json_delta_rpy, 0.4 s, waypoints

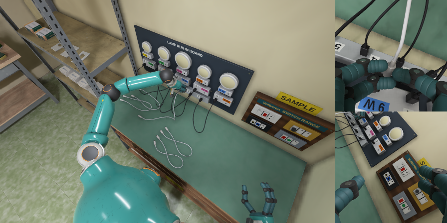R 381 -367 259, 80 60 7, 27 -46 85, 79, tips 0 -48 146, 12 47 147, -12 48 147. L 684 221 193, 46 -1 -89, -28 95 -16, 0, tips 0 10 131, 12 -12 132, -12 0 128. Base. Camera 104 -205 1024, 40 39 -83, 61 -79 -7

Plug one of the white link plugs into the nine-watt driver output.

{"right": {"thumb": {"thumb_x": 0.0, "thumb_y": 0.2, "thumb_z": -0.1}, "index": {"index_x": 0.0, "index_y": 0.1, "index_z": -0.2}, "middle": {"middle_x": 0.0, "middle_y": -0.4, "middle_z": -0.1}}, "left": {"position": {"x": 23.8, "y": -0.1, "z": 8.8}, "rotation": {"roll": 0.1, "pitch": -1.1, "yaw": -2.2}, "thumb": {"thumb_x": 0.0, "thumb_y": -6.6, "thumb_z": -4.7}, "index": {"index_x": 0.0, "index_y": 10.3, "index_z": -5.8}}, "base": {"forward": 0.1, "left": 0.0, "turn_left": 0.0}}
